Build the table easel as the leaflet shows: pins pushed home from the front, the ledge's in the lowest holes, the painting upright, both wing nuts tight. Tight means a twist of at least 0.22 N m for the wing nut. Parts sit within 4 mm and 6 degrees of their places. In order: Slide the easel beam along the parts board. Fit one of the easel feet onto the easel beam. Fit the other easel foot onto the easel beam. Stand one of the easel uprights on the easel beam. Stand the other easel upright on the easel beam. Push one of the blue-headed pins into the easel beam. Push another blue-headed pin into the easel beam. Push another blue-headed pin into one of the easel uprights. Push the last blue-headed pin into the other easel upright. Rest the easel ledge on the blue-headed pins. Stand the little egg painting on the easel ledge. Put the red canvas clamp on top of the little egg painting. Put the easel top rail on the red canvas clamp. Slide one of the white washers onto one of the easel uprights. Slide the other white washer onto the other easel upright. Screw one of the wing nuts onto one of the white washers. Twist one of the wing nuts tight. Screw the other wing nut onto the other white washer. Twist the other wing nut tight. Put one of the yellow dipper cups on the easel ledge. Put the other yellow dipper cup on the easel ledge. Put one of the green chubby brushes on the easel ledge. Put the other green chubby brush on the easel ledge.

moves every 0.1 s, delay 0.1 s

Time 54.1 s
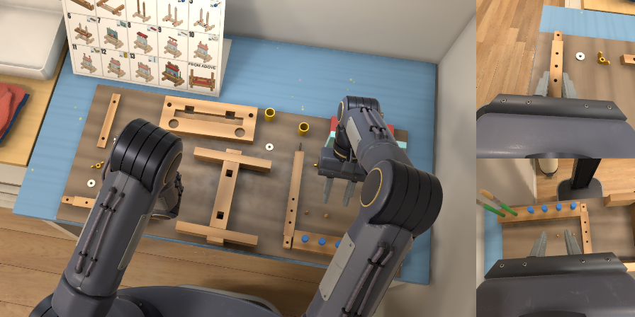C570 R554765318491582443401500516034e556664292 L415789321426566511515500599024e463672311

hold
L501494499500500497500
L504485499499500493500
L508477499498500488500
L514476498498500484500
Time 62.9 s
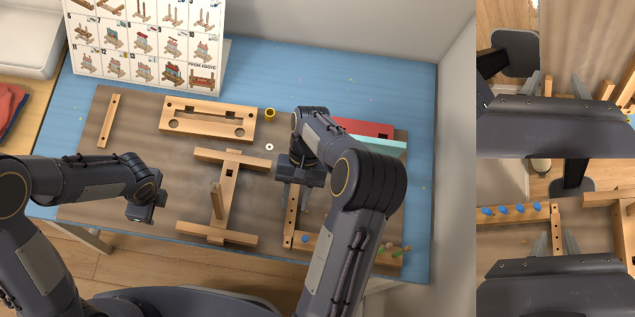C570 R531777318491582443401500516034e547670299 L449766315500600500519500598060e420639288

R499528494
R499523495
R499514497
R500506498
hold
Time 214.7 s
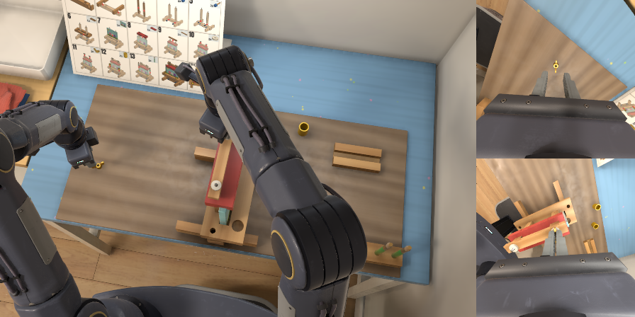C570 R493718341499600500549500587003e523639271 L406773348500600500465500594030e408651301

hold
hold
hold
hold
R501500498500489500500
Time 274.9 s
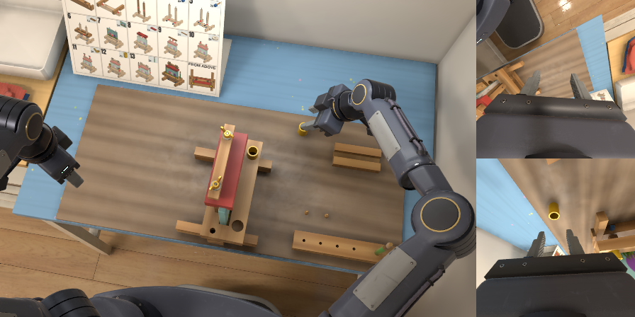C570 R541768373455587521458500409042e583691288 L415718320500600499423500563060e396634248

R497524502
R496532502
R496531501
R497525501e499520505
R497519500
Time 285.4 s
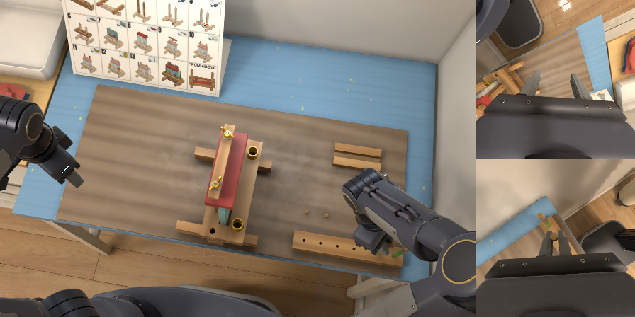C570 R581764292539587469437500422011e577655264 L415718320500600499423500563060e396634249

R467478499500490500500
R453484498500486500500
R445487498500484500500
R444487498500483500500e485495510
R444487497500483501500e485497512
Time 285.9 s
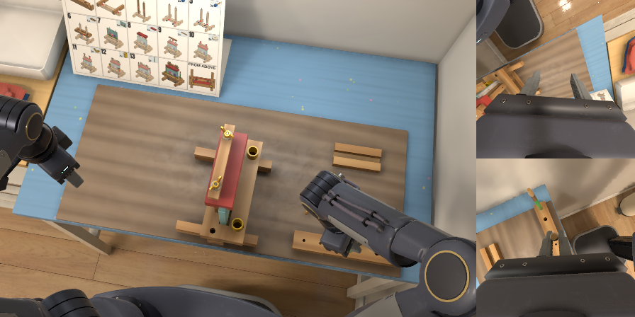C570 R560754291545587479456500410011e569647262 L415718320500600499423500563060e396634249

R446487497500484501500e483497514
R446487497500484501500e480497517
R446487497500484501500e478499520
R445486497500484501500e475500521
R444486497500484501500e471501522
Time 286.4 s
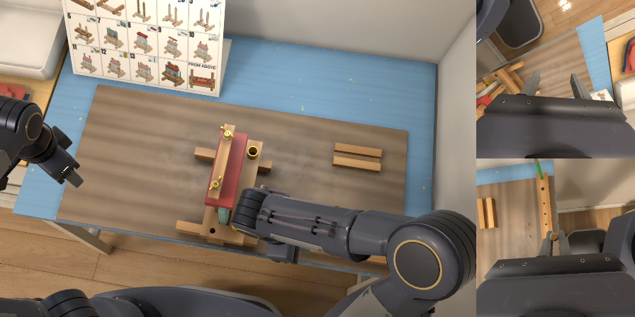C570 R532747290549587493485501401011e559646269 L414718320500600499423500564060e396634249

R443487499500484501500e468503523
R444487500500486501500e465505523
R444489503500491501500e463507524
R445491507e460510524 L500499499
R447496514e459514524
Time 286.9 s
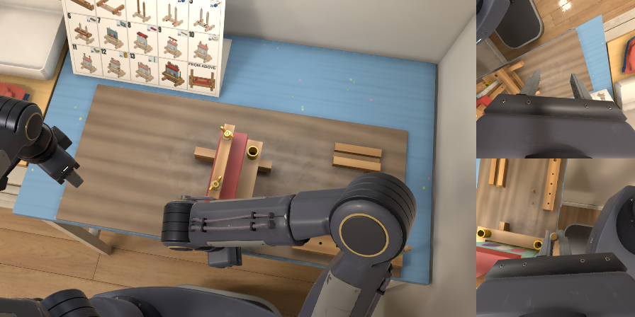C570 R502741291548588504507501400011e542647281 L414718320500600499423500563060e396634249

R450501519500500500500e459517523
R456505521e463519521
R467506519
R482504513
hold
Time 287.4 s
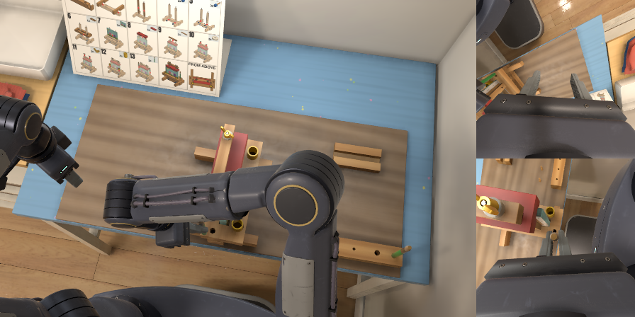C570 R479742300548587503507500400011e522656292 L414718320500600499423500563060e396634248

R501500500
hold
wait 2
R502499499
hold
hold
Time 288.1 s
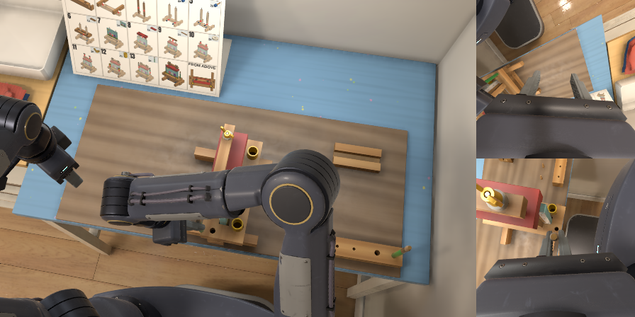C570 R479742301548588504507500400011e521657293 L414718320500600499423500563060e396634248

hold
R513500499500500501500
R523500500500500502500
R519500500
R507500499
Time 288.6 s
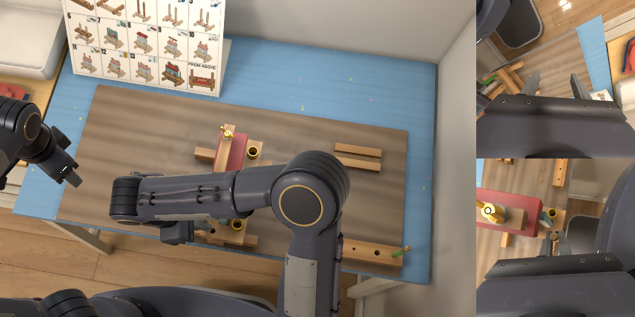C570 R484742301547588504507500400011e526655291 L414718320500600499423501563060e396634249

hold
hold
R501505499
R501510499
R500512499
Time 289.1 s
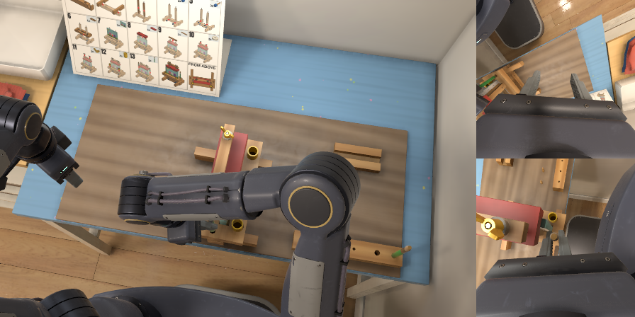C570 R485743301547588504507500400011e527655291 L414718320500600499423500563060e396634248

R500511499
R500511499
R500510499
R500506498
hold
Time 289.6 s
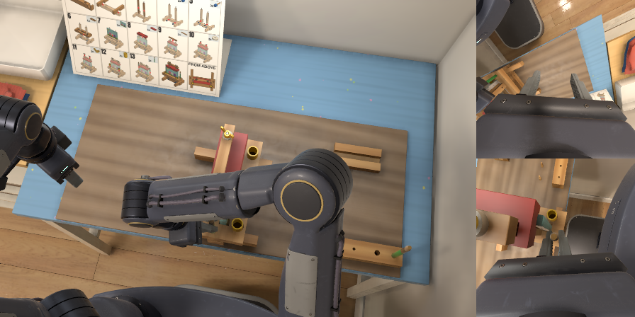C570 R485749301547588504507500400011e525658294 L414718320500600499423500563060e396634248

R501500499
hold
R501500499500500500514
R501499499500500500511
hold
hold
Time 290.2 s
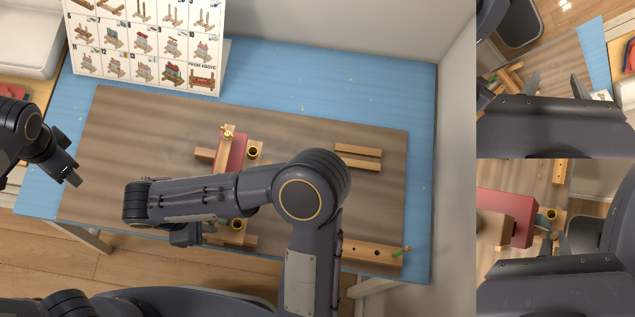C570 R485750301547588504507500400017e525658294 L414718320500600499423500563060e396634248

hold
hold
R498498499
R488490498
R479481495
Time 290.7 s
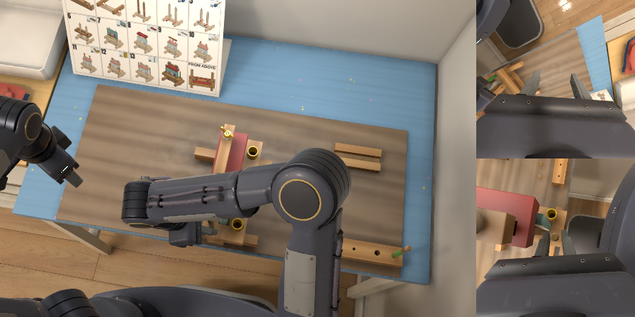C570 R485749301547588504507500400022e525658294 L414718320500600499423500563060e396634248

R481477482500503500500e489494494
R493478469500508500500
R517481467500511499500
R538485473500512499500
R552492486500512500500
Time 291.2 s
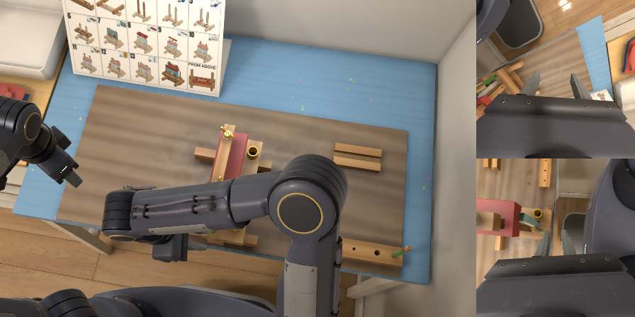C570 R483739290547588499496501400022e523653289 L414718320500600499423501563060e396634248

R557497496500512500500e548489481
R559501503499512499500
R557503506499511499500
R556505507500511499500
R557506506500511499500
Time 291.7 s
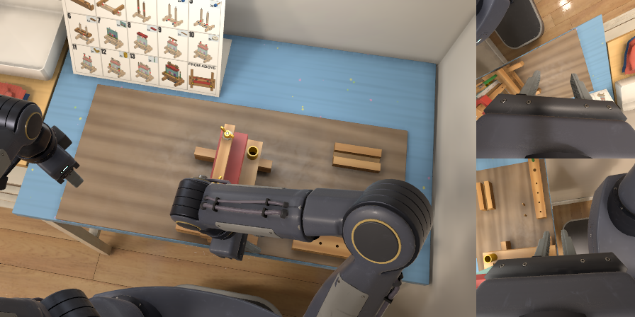C570 R511739290546588488476500403022e546647279 L414718320500600499423501563060e396634249

R558507506500511499500
R556507506500511499500
R557507505500511499500
R556508504500511499500
R555509502500511499500e520503483
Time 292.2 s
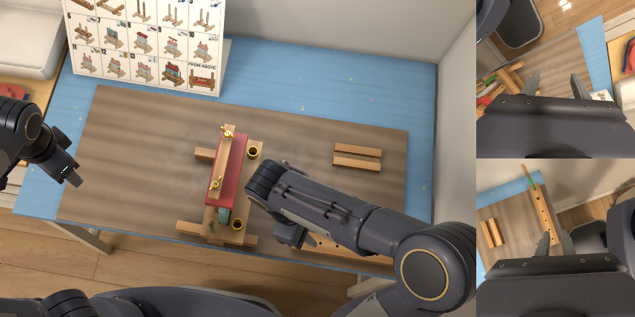C570 R541743294544587479457500410022e561645266 L414718320500600499423500563060e396634249

R556509502500511499500
R556510500500511499500
R555510498500510499500
R554511496500508499500
R554511494500506499500
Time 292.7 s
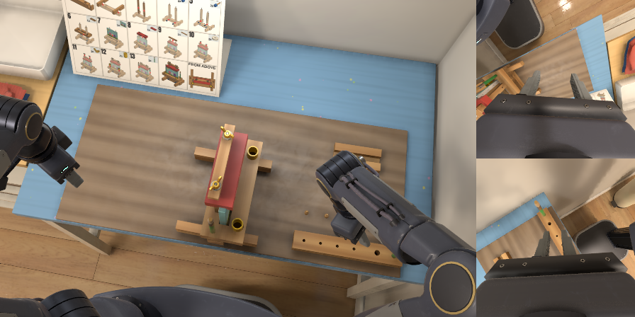C570 R570748294540587470440499420022e570646258 L414718320500600499423500563060e396634248

R548510493
R540508493501501500500
R522504495
R508501497
hold
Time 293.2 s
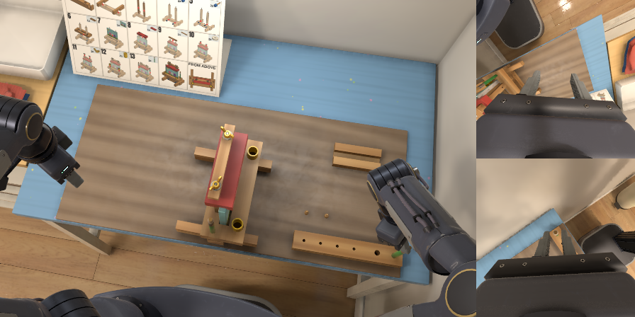C570 R589753291538587468436500423022e574648254 L415718320500600499423500563060e396634248

hold
R499499500
hold
R498499500
R498499500
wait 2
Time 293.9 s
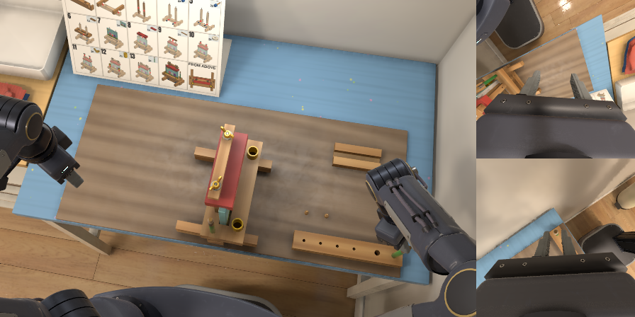C570 R589752292539587468437500423022e574648254 L414718320500600499423500563060e396634249

hold
R501513498
R503527497e513515513
R505534496
R505535496
R503528496
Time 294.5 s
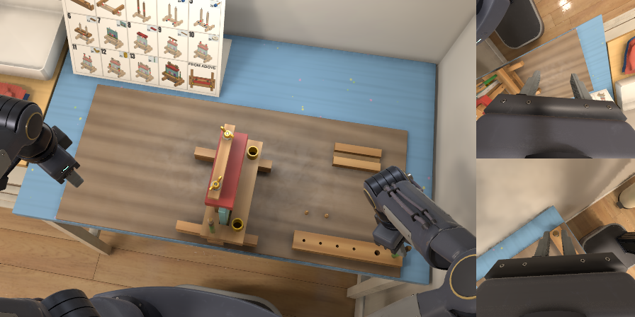C570 R590763291538587468437500423022e578653259 L415718320500600499423500563060e396634249

R502522497
R501511498
R500504499
hold
hold
R500499499500500500478
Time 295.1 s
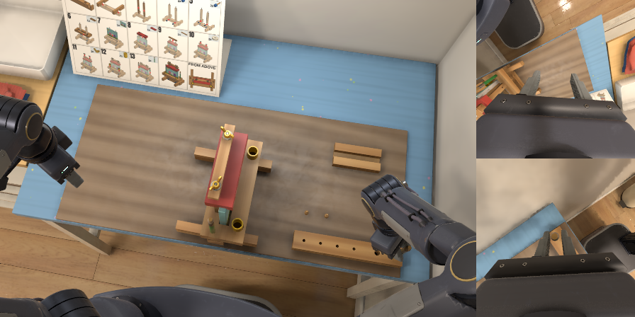C570 R591771290539587468437500423022e581658263 L414718320500600499423500563060e396634249

hold
hold
hold
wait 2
R499497500
R499486500
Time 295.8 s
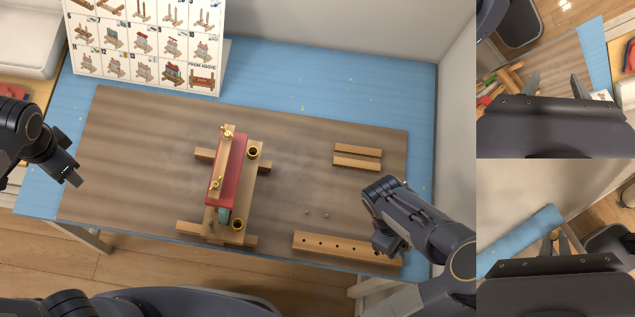C570 R591771290538587468437500423011e581658263 L414718320500600499423500563060e396634249

R499473500
R494469503
R486472509501499500500
R474479519500498500500
R464485529500497500500
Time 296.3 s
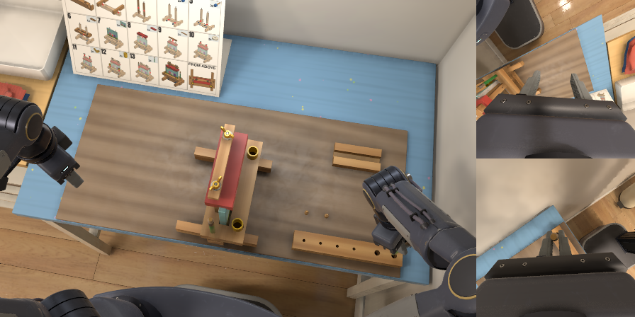C570 R589760292539587469437500422011e577652258 L414718320500600499423500563060e396634249

R458488534500497500500e492508526
R458489534500498500500e492510527
R459488535500497501500
R459488536500497501500
R460488536500497500500
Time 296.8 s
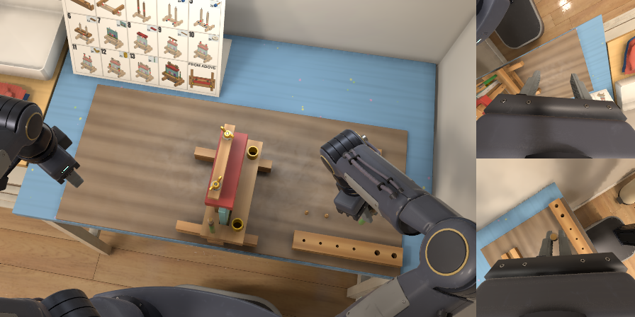C570 R568753309540587471441500419011e572654270 L414718320500600499423500563060e396634248

R460488536500497500500
R461487536500497501500
R461487537
R462487537501498500500
R460487537501497500500e473516529
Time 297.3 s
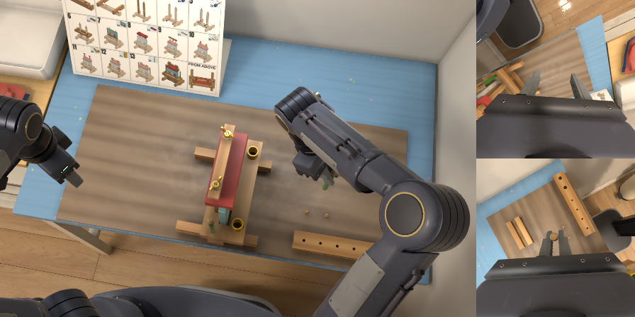C570 R548747328540587472445499417011e561660286 L414718320500600499423500563060e396634248

R461487536501497500500e471518527
R460488535500497501500
R458489534500497501500
R457490532501497500500
R454492528501497500500
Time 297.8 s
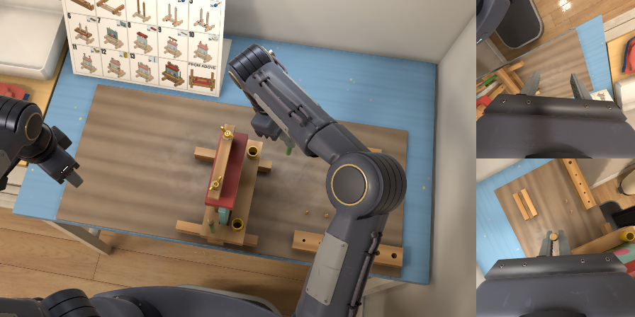C570 R529741346541588474449498414011e544669299 L414718320500600499423500563060e396634248

R451495524501496500500
R448501516
R448506508500497501500
R454509500500497501500
R464509495
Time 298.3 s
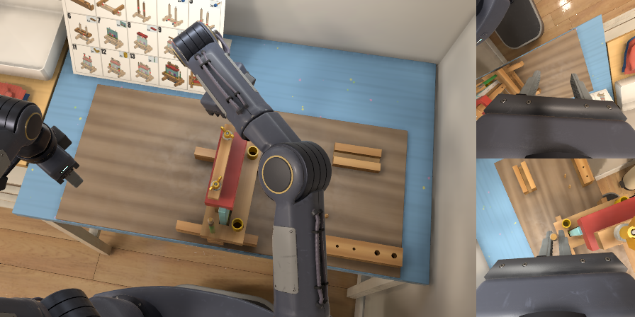C570 R500740358542588477454498411011e519680307 L414718320500600499423500563060e396634248

R480506495501499500500
R494502498
R501500499
hold
hold
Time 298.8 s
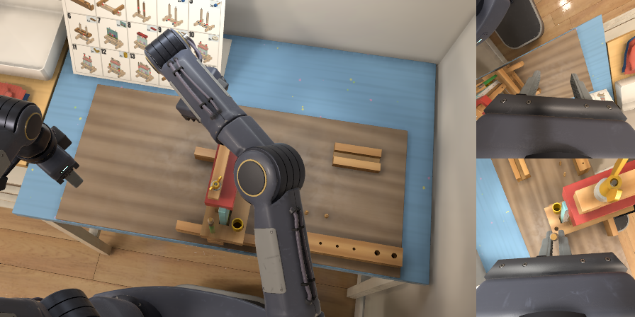C570 R490742357542588478455499410011e512683307 L414718320500600499423500563060e396634248

hold
R502499498
R503499497
hold
hold
hold
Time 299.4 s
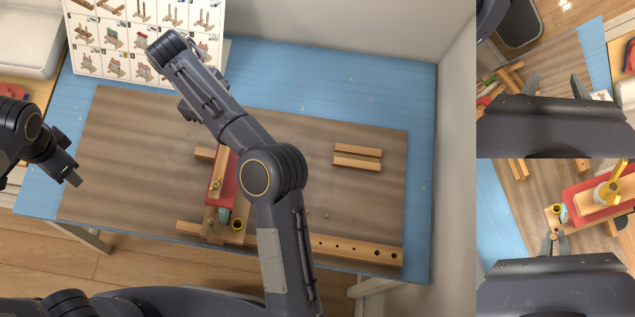C570 R491742357542588478455499410011e513682307 L414718320500600499423500563060e396634248

R510500494e515496501
R519500490
R517500492501500501500
hold
R500499498
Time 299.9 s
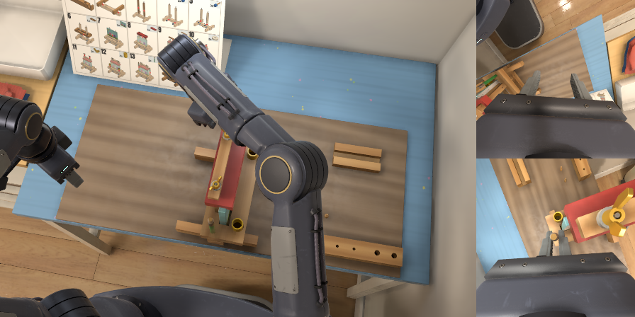C570 R496743355542588479456499410011e520678307 L414718320500600499423500564060e396634248

R499500498
R500505499
R501510499
R501511499
R500511499
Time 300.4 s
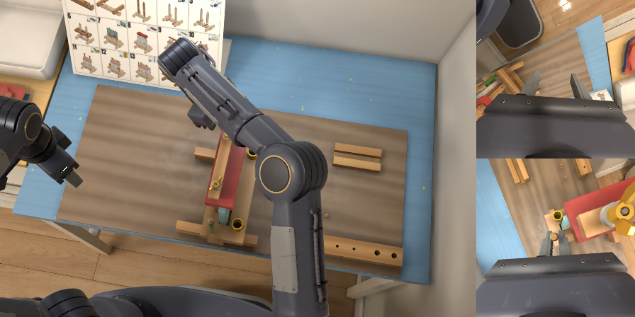C570 R496745354542588479456499410011e520679307 L414718320500600499423500563060e396634248

R500511499
R501510499
hold
R501501499
hold
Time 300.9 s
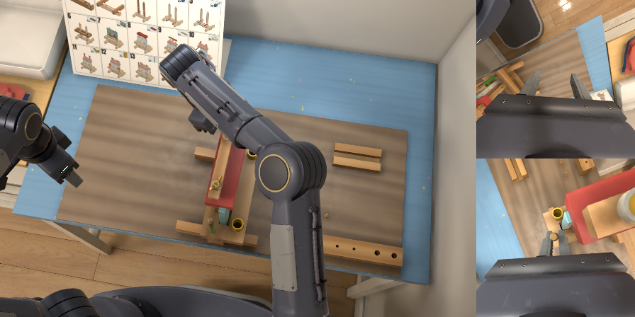C570 R496750355542588479456499410011e520681308 L414718320500600499423500563060e396634248

hold
R501500499500500500514
R501500499500500500511
hold
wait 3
R495494501
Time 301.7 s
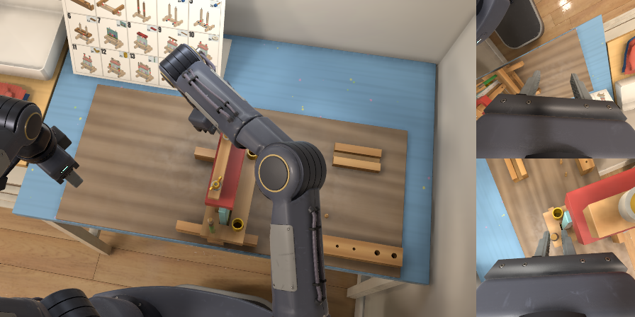C570 R496750355542588479456499410022e520681308 L414718320500600499423500563060e396634248

R485485506
R482474509
R488465508
R504460503
R523459497
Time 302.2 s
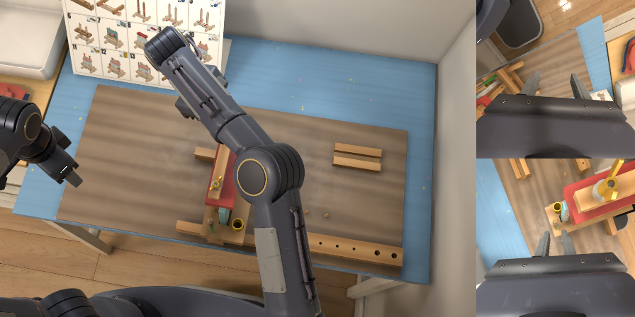C570 R490741358542588478456499410022e511682307 L414718320500600499423500563060e396634248

R539464493
R548473490e536468487
R551484489e534469483
R552495489e535475484
R554505489
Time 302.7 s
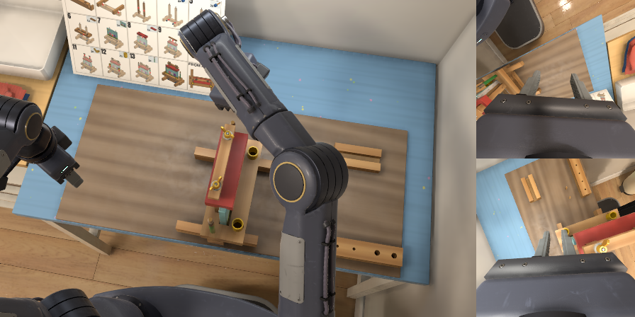C570 R511725355542588479456499410022e525668301 L414718320500600499423501563060e396634248

R553515490
R548522490
R546529490
R540529490
R533528491
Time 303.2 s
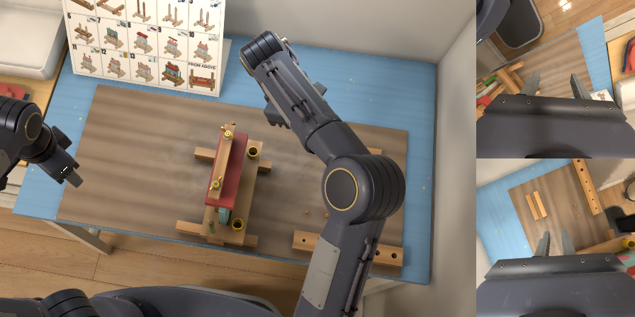C570 R537736350542588478456499410022e543662295 L414718320500600499423500563060e396634248

R522519493
R510509496
hold
hold
hold
hold
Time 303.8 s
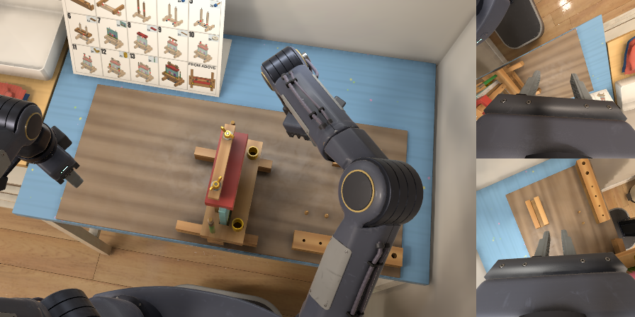C570 R544743348542588479456499410022e549663294 L414718320500600499423500563060e396634248

hold
R499499499
hold
hold
hold
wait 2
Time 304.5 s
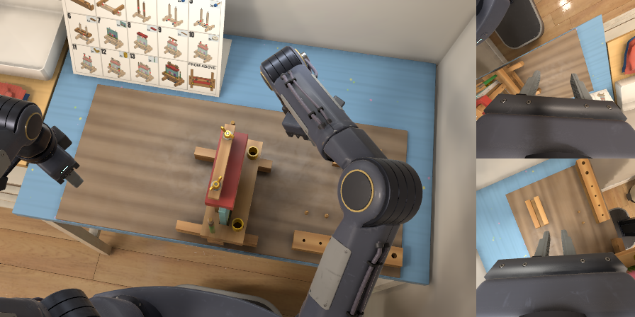C570 R544743348542588479456499410022e549663294 L414718320500600499423500563060e396634248

hold
hold
hold
hold
hold
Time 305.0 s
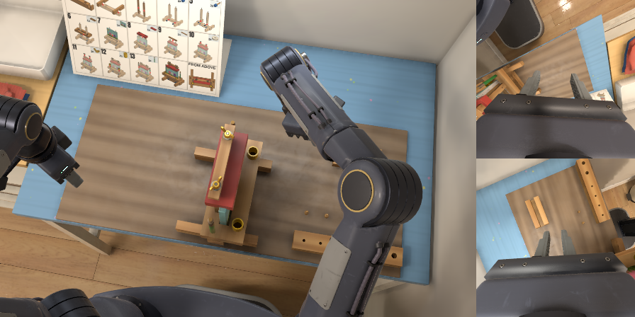C570 R544743348542588478456499410022e549663294 L414718320500600499423500563060e396634248

done
